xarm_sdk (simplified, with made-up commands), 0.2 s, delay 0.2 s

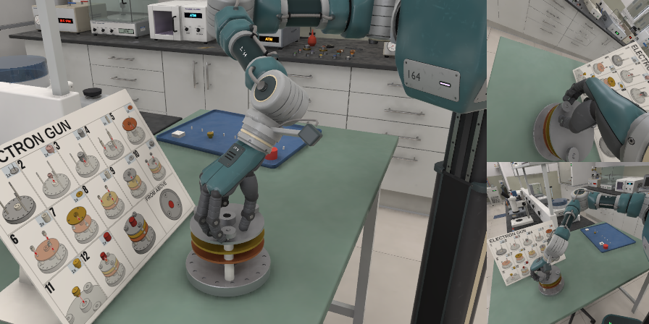R 543 53 120, -1 1 -100, 99 10 0, 31, tips 15 24 124, 23 69 125, 6 69 125, -10 40 65, -22 39 59. Base. Camera 805 635 523, -40 -82 -41, -90 44 -1
arm.set_servo_cartesian([543.4, 53.2, 119.6, -179.7, -0.5, 95.9])
arm.set_gripper_position(272)
arm.move_thumb(14.9, 23.7, 123.9)
arm.move_index(23.4, 69.3, 125.3)
arm.move_middle(6.1, 69.4, 125.4)
arm.move_ring(-10.3, 40.5, 65.5)
arm.move_little(-21.8, 39.3, 58.6)
base.move(0.0, 0.0, 0.0)

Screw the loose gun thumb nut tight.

arm.set_servo_cartesian([543.8, 53.1, 120.8, -180.1, -0.8, 135.4])
arm.set_gripper_position(270)
arm.move_thumb(14.8, 23.5, 123.9)
arm.move_index(23.4, 69.2, 125.2)
arm.move_middle(6.1, 69.3, 125.5)
arm.move_ring(-10.4, 40.4, 65.1)
arm.move_little(-21.2, 39.3, 59.0)
base.move(0.1, -0.1, 0.0)
